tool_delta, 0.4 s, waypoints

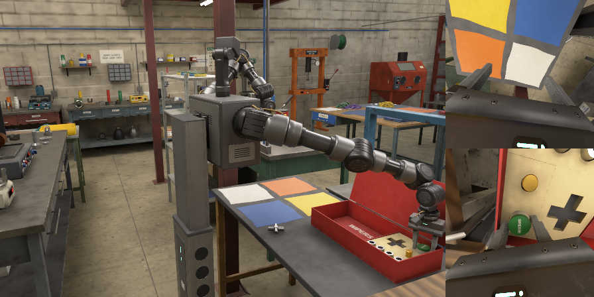R 728 694 1159, -1 100 0, -73 0 69, 48. L 231 452 1865, 0 100 0, -93 0 -37, 110. Base. Camera 773, -1 25 97, 100 3 0

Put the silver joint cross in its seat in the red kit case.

R505509474499500500500 L500500500 B500500500
